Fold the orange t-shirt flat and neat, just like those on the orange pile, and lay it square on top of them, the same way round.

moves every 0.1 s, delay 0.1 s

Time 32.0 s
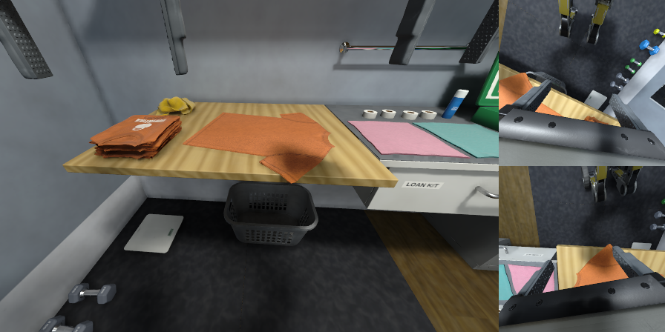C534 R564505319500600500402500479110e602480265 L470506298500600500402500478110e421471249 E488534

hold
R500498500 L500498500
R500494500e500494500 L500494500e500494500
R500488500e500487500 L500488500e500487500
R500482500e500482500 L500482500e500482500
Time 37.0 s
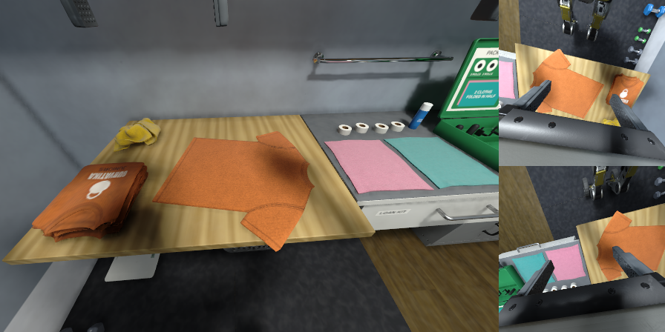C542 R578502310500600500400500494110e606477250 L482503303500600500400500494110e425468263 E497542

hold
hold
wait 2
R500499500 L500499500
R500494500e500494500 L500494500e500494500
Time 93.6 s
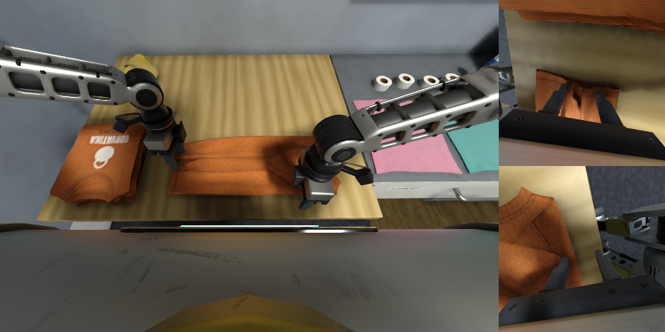C564 R537612283499599487495487401050e604532296 L451614311499599484505516599054e395525292 E500564

R499479502508500500500e501485501 L500481501508500500500
R500486503505500500500 L500487502
hold
R500500500
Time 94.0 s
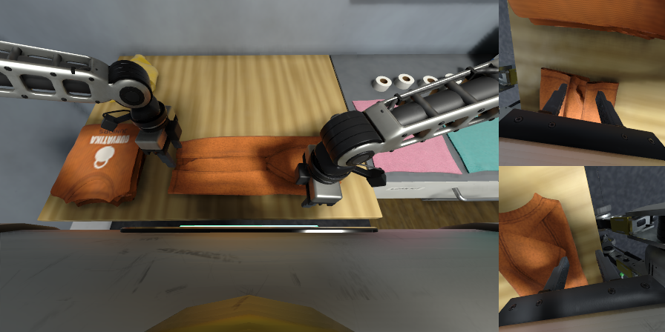C564 R537606283499600495495495400050e604527296 L451609312499600491505509599054e392522289 E500564

hold
L500501499501500500514
L501508499505498500500
L502515499508496499515
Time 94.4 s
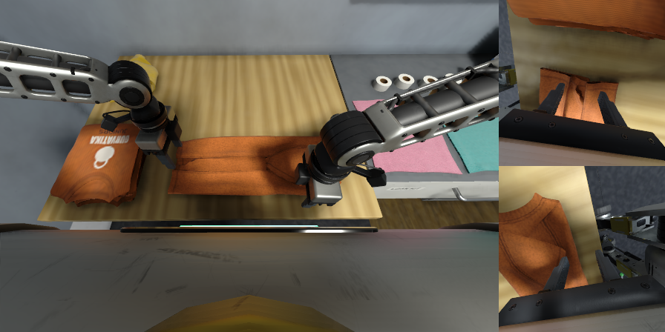C564 R537607283499600495495495400050e604527296 L451610312499600494504506600068e392523289 E500564

L502516499506497499500
L501515499
L501514499501500500500
L500511500
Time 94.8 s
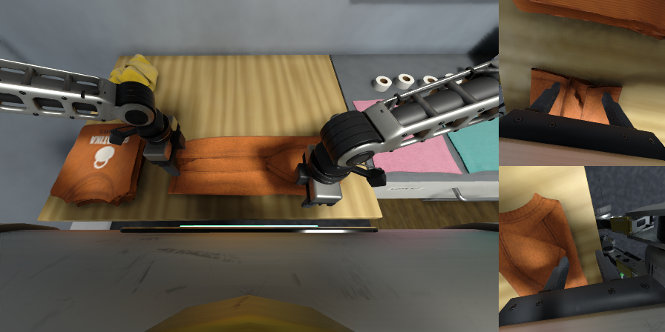C564 R537607283499600495495495400050e604527296 L451617311500600500501500600078e392526289 E500564

L500508500
L500506500500500500504
L500503500
L500502501500500500507
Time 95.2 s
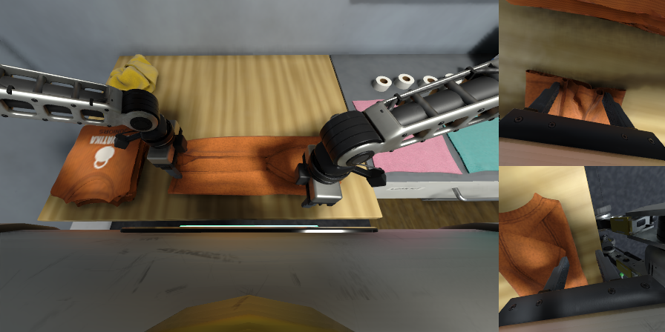C564 R537607283499600495495495400050e604528296 L451619311500600500501500600082e393527290 E500564

L499502502
L499502503499500500505
L499502503
L500502503500500500505
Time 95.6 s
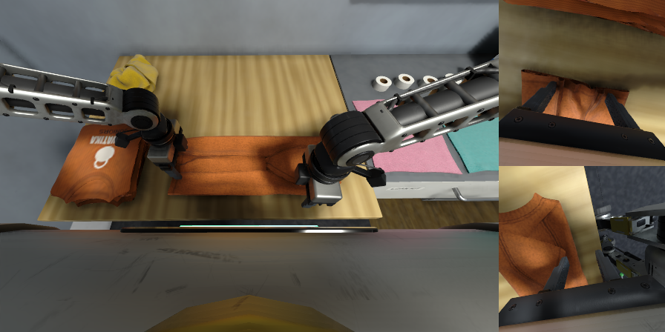C564 R537607283499600495495495400050e604528296 L451619312500600500501500600092e393527290 E500564

L500502503
L499502503499500500506
L499502503
L499501503
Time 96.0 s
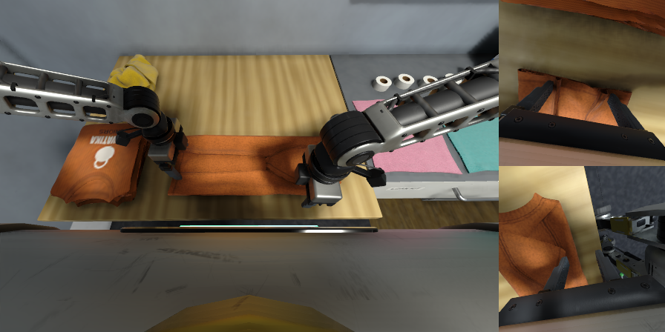C564 R537607283499600495495495400050e604528296 L451619314500600500501500600102e393527291 E500564

L500499502
L500497501
L500491500e499492500
L500484501
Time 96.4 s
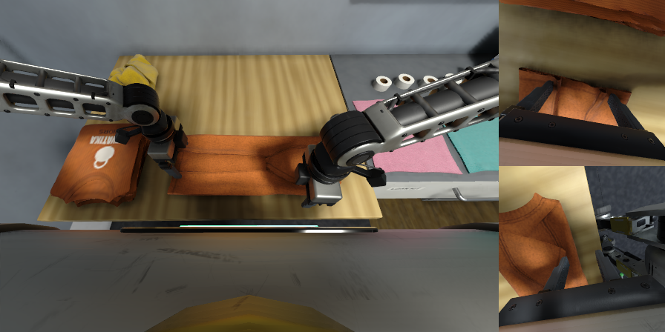C564 R537607283499600495495495400050e604528296 L451617314500600500501500600103e393526290 E500564

L500477502
L500475503
L500483502
hold
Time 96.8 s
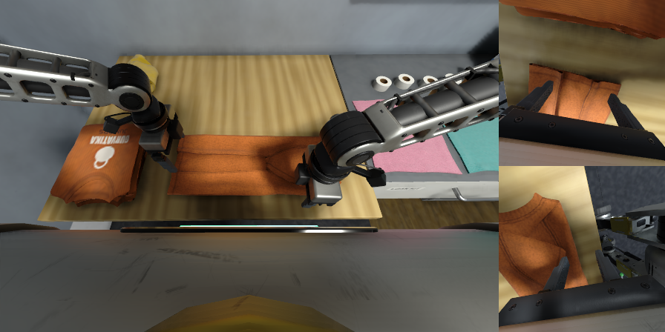C564 R537607283499600495495495400050e604528296 L451609315500600500501500600103e392522289 E500564

hold
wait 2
L501500501 B499500502
R499500501 L502500502500501500500 B498500506
R498500501500499500500 L502500503 B498500509
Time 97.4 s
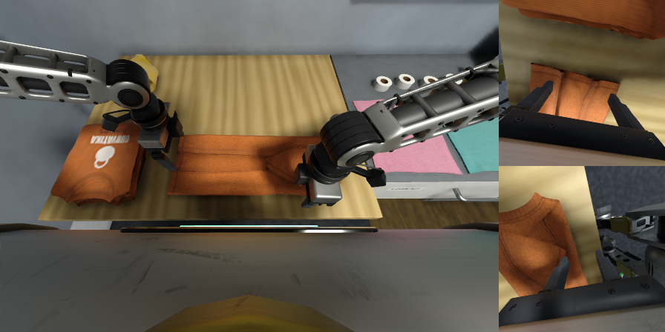C564 R536607283499600495495495400050e604528296 L452608315500600500502500600103e392522289 E500564

R497500501 L503500504500501500500 B498500511
R498500502500499500500 L505500505500502500500 B498500513
R498500501500499500500 L507500506500502500500 B498500515
R498500501500499500500 L508500508501502500500 B497500517
